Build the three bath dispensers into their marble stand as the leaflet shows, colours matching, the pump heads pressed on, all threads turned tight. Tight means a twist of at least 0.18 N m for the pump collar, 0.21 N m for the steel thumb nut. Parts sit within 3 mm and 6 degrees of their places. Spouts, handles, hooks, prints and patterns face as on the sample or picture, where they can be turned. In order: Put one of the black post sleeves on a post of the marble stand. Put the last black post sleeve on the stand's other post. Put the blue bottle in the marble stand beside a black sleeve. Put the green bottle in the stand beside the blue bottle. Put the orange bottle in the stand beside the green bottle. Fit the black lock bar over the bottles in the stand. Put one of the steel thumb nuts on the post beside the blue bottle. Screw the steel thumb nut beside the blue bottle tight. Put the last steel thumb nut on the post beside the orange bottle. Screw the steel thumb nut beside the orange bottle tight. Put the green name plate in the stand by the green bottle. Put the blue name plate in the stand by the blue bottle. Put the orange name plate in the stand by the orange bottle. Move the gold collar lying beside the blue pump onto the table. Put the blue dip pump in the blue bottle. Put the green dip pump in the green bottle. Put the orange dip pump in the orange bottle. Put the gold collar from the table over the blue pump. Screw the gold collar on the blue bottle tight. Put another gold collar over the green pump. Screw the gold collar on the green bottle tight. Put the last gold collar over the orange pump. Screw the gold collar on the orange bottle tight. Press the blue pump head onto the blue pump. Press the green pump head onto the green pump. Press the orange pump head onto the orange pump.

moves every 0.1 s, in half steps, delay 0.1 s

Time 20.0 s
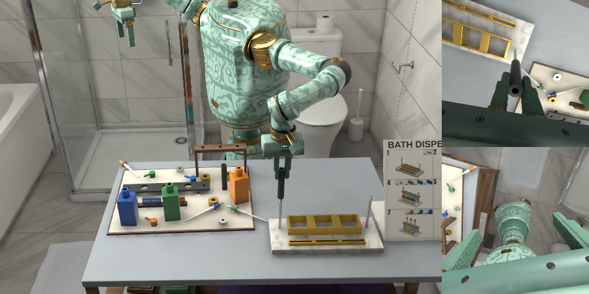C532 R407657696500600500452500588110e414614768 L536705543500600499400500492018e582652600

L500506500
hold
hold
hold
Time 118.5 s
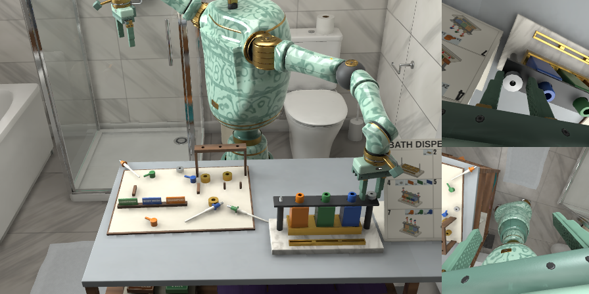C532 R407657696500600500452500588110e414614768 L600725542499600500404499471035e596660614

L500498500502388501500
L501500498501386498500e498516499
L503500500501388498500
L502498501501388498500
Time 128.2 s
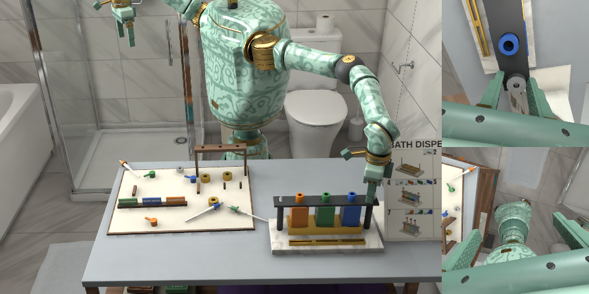C532 R407657696500600500452500588110e414614768 L601725542499600500528500596035e595655612

L500500500500386500500
L502498501501384498500
L502498501503384500500e500508503
L500500500503382500500
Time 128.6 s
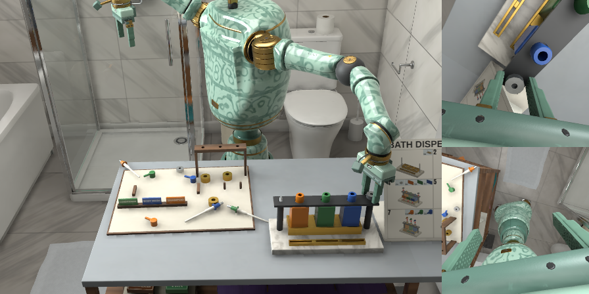C532 R407657696500600500452500588110e414614768 L601725542498600500447499585035e596656613

L500500500501384498500
L499500502501384498500e504510505
L499498502500384500500
L500498500502386501500
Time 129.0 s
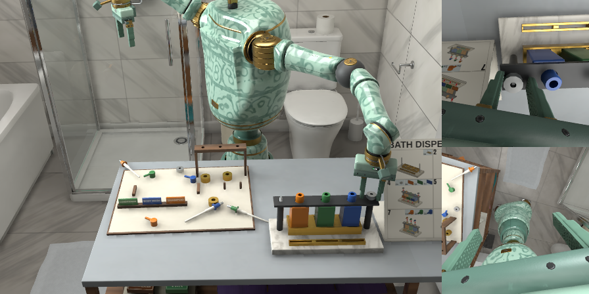C532 R407657696500600500452500588110e414614768 L601725542498600500401498516035e596658613

L500500500503384500500e499508502
L500500500503386500500
L500500500501384498500e502516501
L500498500501384498500
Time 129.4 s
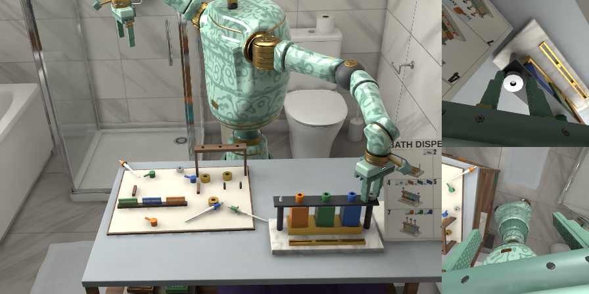C532 R407657696500600500452500588110e414614768 L601725542498600501422499437035e596660613

L500500503503386500500
L502500501503384500500
L500500500501384498500e501516506
L499498502501400498486
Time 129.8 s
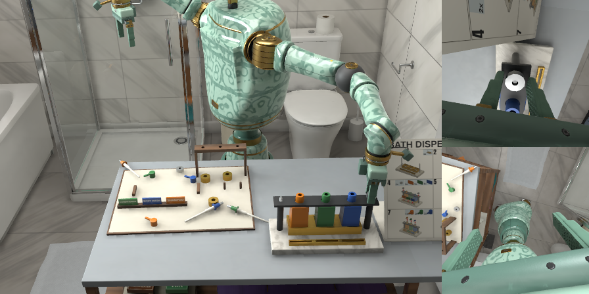C532 R407657696500600500452500588110e414614768 L601725542499600501497501400035e596662613

L499498502500480500500
L502498501499564502500
L502498501499606502500e499490502
L503500500497616500494
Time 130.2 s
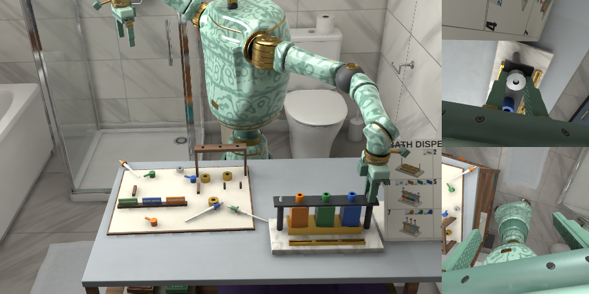C532 R407657697500600500452500588110e414614768 L600725542498600500494500400026e596663614

L501498498497616500500
L502498497497616500500e500492497
L501498496497616500500
L500498493496618502500
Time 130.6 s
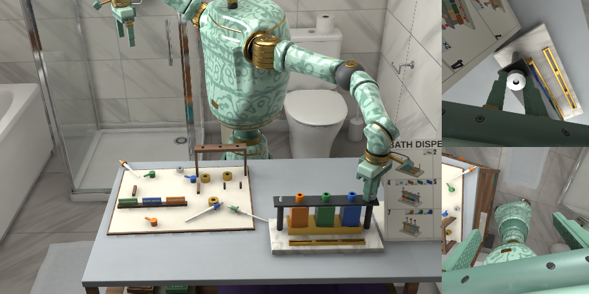C532 R407657697500600500452500588110e414614768 L601725543498600502422500437025e596661614

L499498492494618501500
L499498492494618501500e500492500
L496498492496618502500
L494498491496618502500e498496499
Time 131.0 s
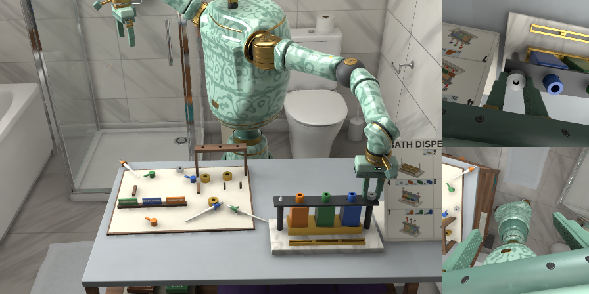C532 R408657697500600500452500588110e414614768 L602725543499600502401499517025e596658613

L491498491497616505500e498500499
L491498491497618505500
L490498493497618505500
L489498495498618503500
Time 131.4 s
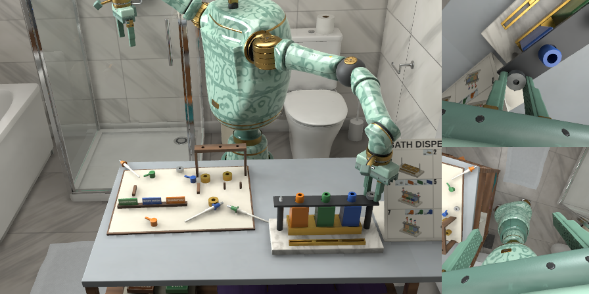C532 R408657696500600500452500588110e414614768 L602725543500600501446499584025e596657613

L486498495498618503500e498498499
L487498498498620503500e500498500
L487498498499620504500e497498498
L486498500499608504500e498500499
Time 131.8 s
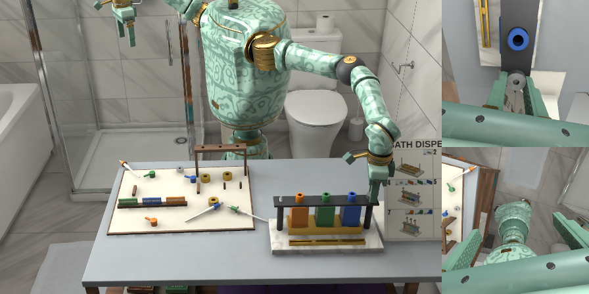C532 R408657696500600500452500588110e414614768 L602725542500600500529500596025e595656613

L486498502499568504500
L486498502500528503500
hold
hold
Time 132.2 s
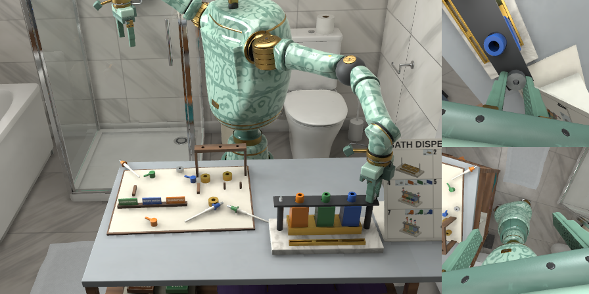C532 R408657696500600500452500588110e414614768 L602725541500600500565500576025e595655612

L499498502500500500500
hold
hold
L496498502
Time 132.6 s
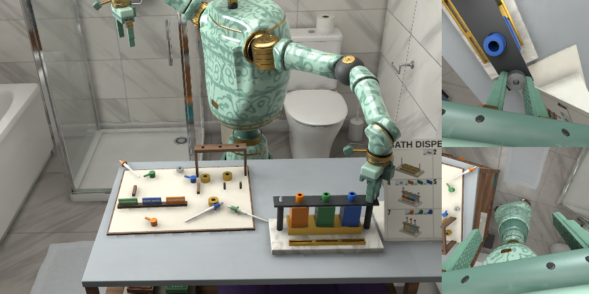C532 R407657696500600500453500588110e414614768 L602725541500600500565500576025e595655612

L500498500
hold
hold
hold
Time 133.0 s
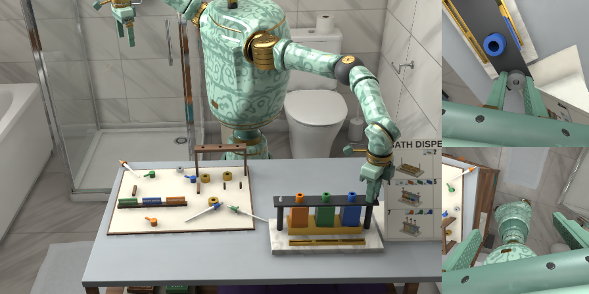C532 R407657696500600500453500588110e414614768 L602725541500600500565500576025e595656612

hold
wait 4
L493498503500454503510
L488498504500408503500
L488498504500390503500e505506503
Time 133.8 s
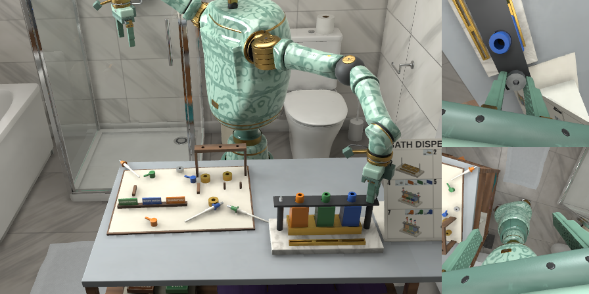C532 R407657696500600500452500588110e414614768 L602725542499600500547500588035e595655612

L496498502502386501500e503512502
L499500502502386501500
L500500500503388500500
L500500500503388500500e499506502
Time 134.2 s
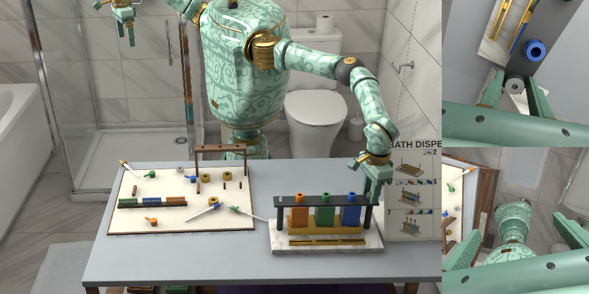C532 R407657696500600500452500588110e414614768 L600725542498600500476499597035e596657613

L500500500501388498500
L500500500501388498500
L500498500500386500500e504508505
L499498502500386500500
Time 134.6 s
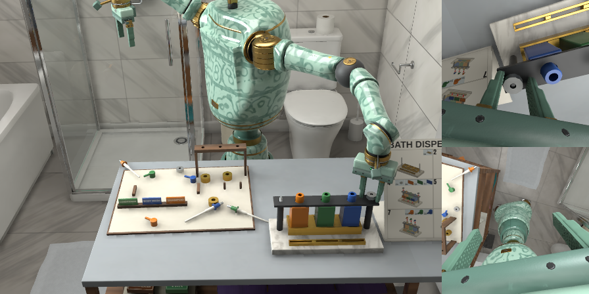C532 R407657696500600500452500588110e414614768 L600725542499600501408498538035e595658613

L500500503503388500500e502514501
L500500500503388500500
L500500500503386500500
L502500501501386498500e502512501
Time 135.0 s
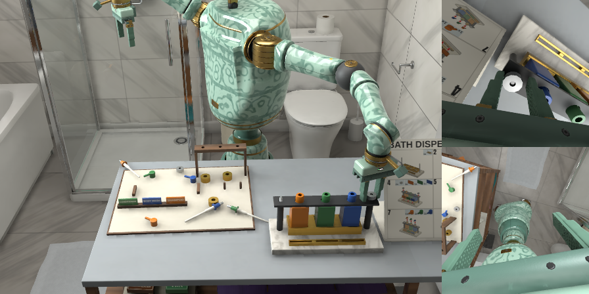C532 R407657696500600500452500588110e414614768 L600725542498600501409499458035e596660613

L500498500501386498500
L499498502500386500500
L500500503503388500500e500512500
L502500501503388500500
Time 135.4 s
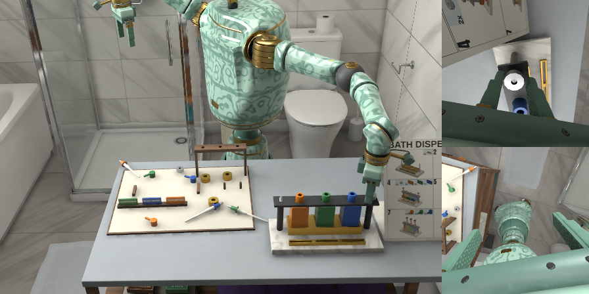C532 R407657696500600500452500588110e414614768 L600725542499600500470500404035e596662614

L500500500503402500486
L500498500500478500500
L500498500497562500500e502496504
L500498500497606500500
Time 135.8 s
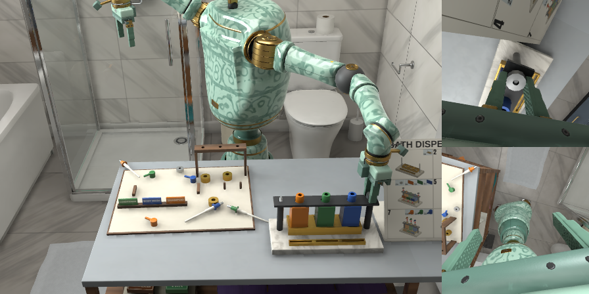C532 R407657696500600500452500588110e414614768 L601725542498600500508501400027e596663614

L500498500497614500493
L500498497497616500504e500490497
L500498497497612500500
L498498496497614500500
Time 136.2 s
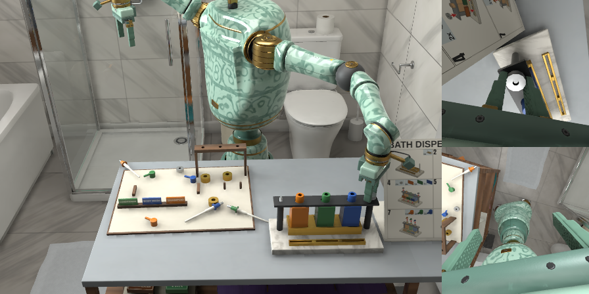C532 R407657696500600500452500588110e414614768 L601725542498600501432499426026e596661614

L498498496497614500500e498494496
L496498495497614500504
L496498495496614502500
L493498495496614502500e500492497
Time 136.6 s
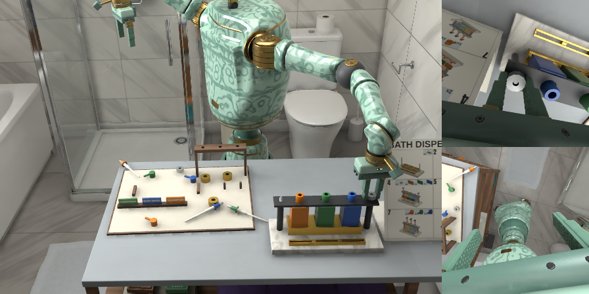C532 R407657697500600500452500588110e414614768 L601725543499600501400499500025e596659613

L493498495496612502500e500494500
L492498494498614503500e497496500
L491498496498614503500e498498496
L491498496498616503500e498496499
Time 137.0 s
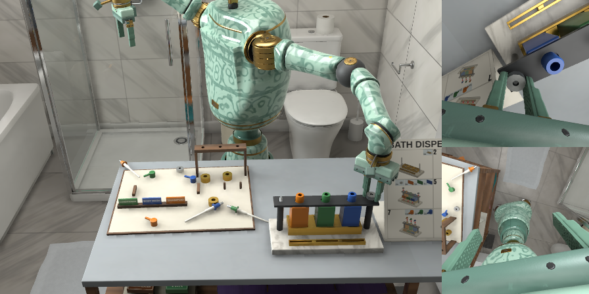C532 R408657696500600500452500588110e414614768 L602725542499600501432499573025e596658613

L491498496498616503500e497492500
L490498497498614503500e498494499
L490498497498614503500e498496499
L488498499498612503500e500494497
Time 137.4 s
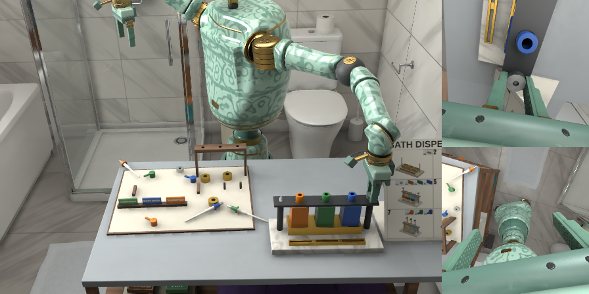C532 R408657696500600500452500588110e414614768 L602726542500600501509499600025e595656613

L488498499498608503500e500496497
L490498500498568503500
hold
L489498502500504503500
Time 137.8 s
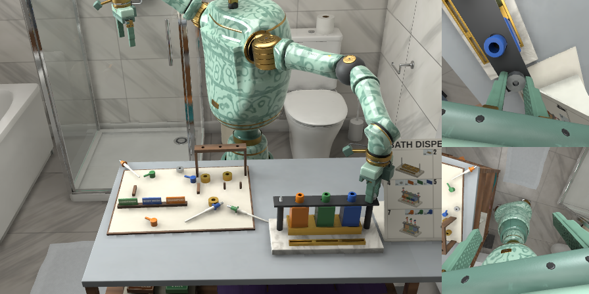C532 R408657696500600500452500588110e414614768 L602726542500600500564500576025e595655612

hold
hold
L499498502500500500500
hold
hold
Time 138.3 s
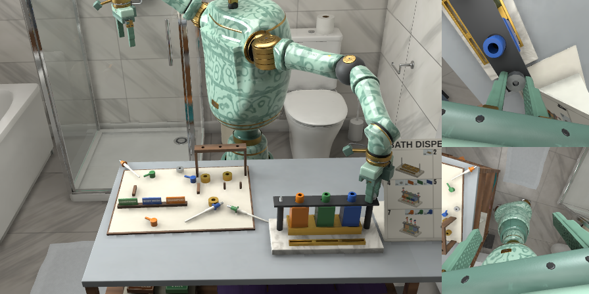C532 R407657696500600500453500588110e414614768 L602726542500600500565500576025e595655612

hold
L500498500
hold
hold
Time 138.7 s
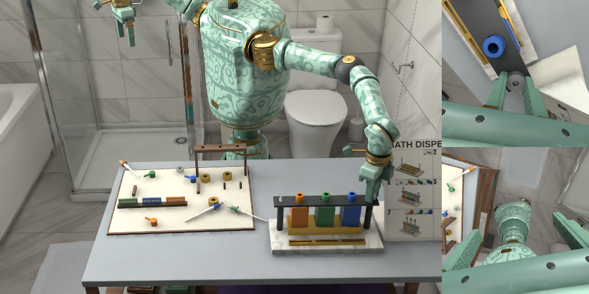C532 R407657696500600500453500588110e414614768 L602726542500600500565500576025e595655612

hold
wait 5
L494498501500454503510
L492498501500408503500
L492498501502388501500e502506501
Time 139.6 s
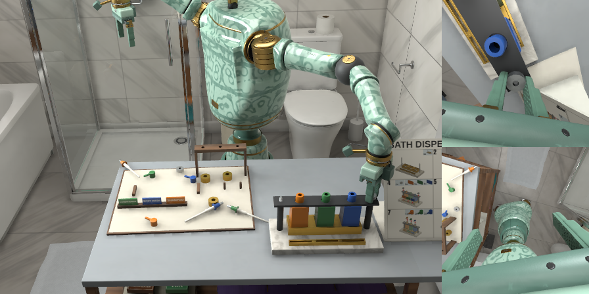C532 R407657696500600500452500588110e414614768 L602726542499600500555500583031e595655612

L496500502503388500500
L499500502500388500500
L500500500500386500500e503506502
L502498501500386500500
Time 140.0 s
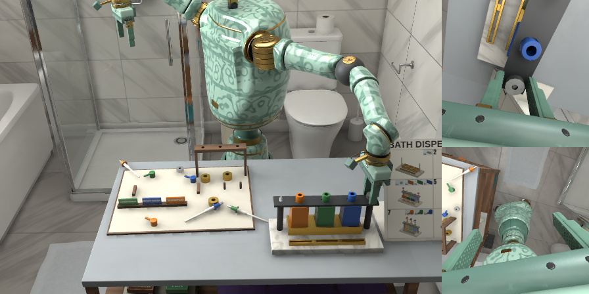C532 R407657696500600500452500588110e414614768 L600726542499600500477499597035e595656613

L500500500503386500500e500514500
L500500500503386500500
L500500500501386498500
L502498501501386498500
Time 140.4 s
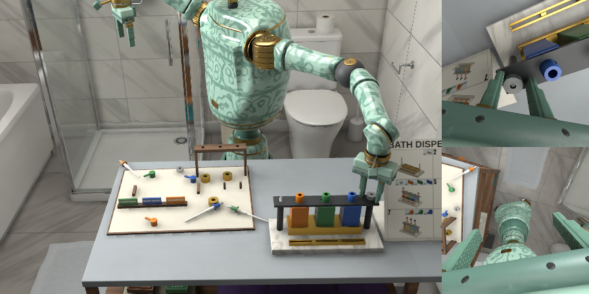C532 R407657696500600500452500588110e414614768 L600726542498600501412498548035e596658613

L499498502500386500500e503510502
L499500502502388501500
L500500500503388500500e499514502
L500498500501386498500
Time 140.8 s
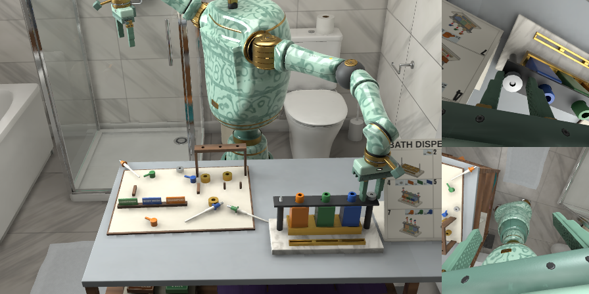C532 R407657696501600500452500588110e414614768 L600726542498600500405498468035e596660613

L500498500501388498500
L502500501502388501500e500510503
L502500501502388501500
L500500500501386498500e501514506
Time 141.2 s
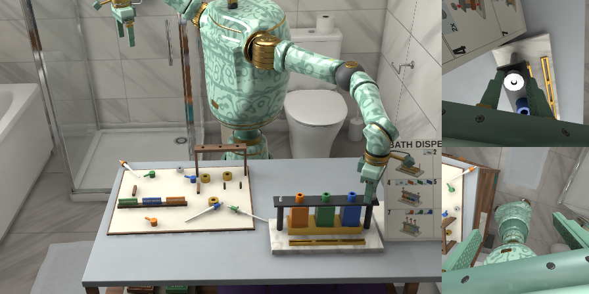C532 R407657696500600500452500588110e414614768 L600725542498600500460500408035e596662614

L500500500501402498486
L499498502500480500500
L502498501500564500500
L500498500500604500500e498494496
